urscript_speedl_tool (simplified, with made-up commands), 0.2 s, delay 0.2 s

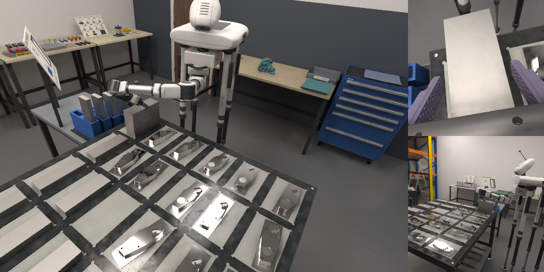R -333 650 1206, 40 71 59, 83 0 -56, 88. Base. Camera 820, 4 58 81, 100 -6 0

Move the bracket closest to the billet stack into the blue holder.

speedl(in_tool([-0.009, 0.024, -0.026, 0.51, -0.21, -0.35]), a=5)
rq_move(44)
set_base([0.000, 0.000, 0.00])
